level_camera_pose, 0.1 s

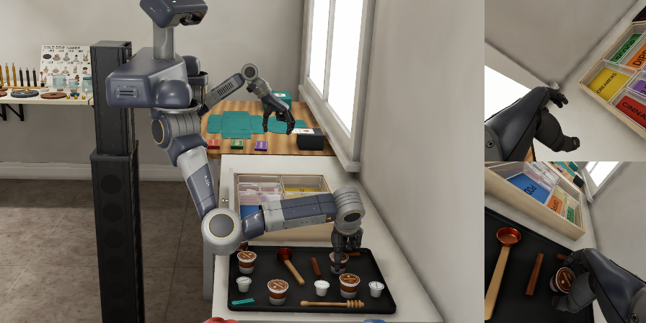R 272 710 1272, 0 100 0, 24 0 97, 60, tips 15 9 124, 24 85 125, 6 84 125, -10 40 66, -21 39 60. L 143 549 1949, 0 100 0, -97 0 24, 70, tips 15 -4 124, 24 -89 126, 6 -89 125, -10 -40 66, -21 -39 60. Base. Camera 1531, 1 33 94, 100 -2 0
R568678568500600500524500597060t500500500i500500500m500500500r500500500l500500500 L536637737500600500403500524070t500500500i500500500m500500500r500500500l500500500 B500500500

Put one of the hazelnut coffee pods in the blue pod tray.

R568677568500600500524500597048t500509500i500492500m500492500l501500500 L536637737500600500403500524071
